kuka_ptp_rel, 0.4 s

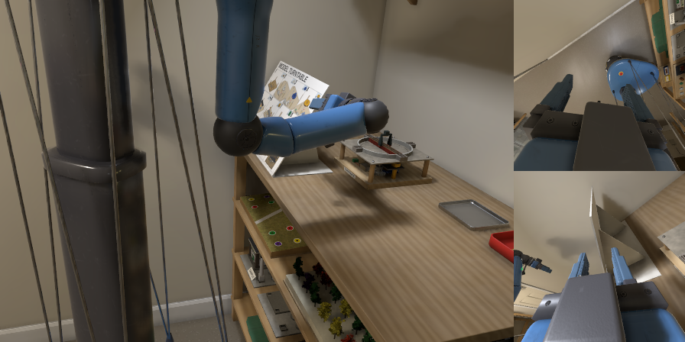R joints 43 -10 108 79 -89 -51, 451 -262 1070, 70 69 -18, 54 -68 -50, 44. L joints 38 -3 116 0 -114 -38, 338 416 974, 0 0 -100, 0 -100 0, 94. Torso joints 802. Base. Camera -678 -551 1367, 85 36 -39, 40 -92 4

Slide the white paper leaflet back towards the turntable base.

R: PTP_REL {A1 -3.93, A2 0.45, A3 -1.04, A4 -0.44, A5 3.44, A6 0.02}
